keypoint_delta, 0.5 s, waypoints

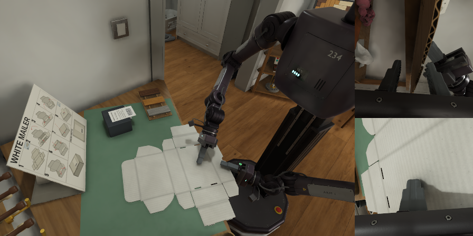R 142 731 482, -27 71 -65, -7 66 75, 0. L 244 750 469, -93 0 38, 0 -100 0, 40. Base. Camera 1529, 4 70 71, 100 -6 0

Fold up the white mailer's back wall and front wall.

R462461563543458457527493478 L498501493501538504501458504 B500500500
